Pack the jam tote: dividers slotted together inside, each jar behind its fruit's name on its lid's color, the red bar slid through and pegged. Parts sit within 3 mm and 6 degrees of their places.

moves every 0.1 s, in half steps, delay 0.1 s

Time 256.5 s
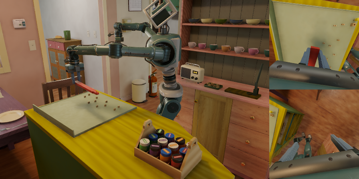C520 R464584725500600500504500600110e525537769 L403613587500600500577500564027e474554561

B448533542
B449532540
B454529536
B462524530
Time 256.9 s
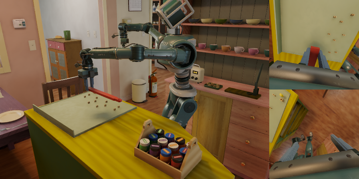C520 R478584696500600500491500600110e533536746 L436613551500600501568500573027e513554532

B471519524
B481512516
B491505508
B498503503
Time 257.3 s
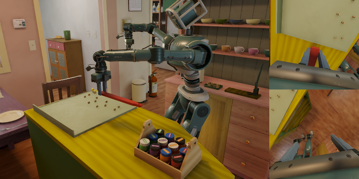C520 R486584684500600500485500599110e537536738 L453613537499600501563500577027e527554524

B500506504
B498512508
B495518513
B493523516
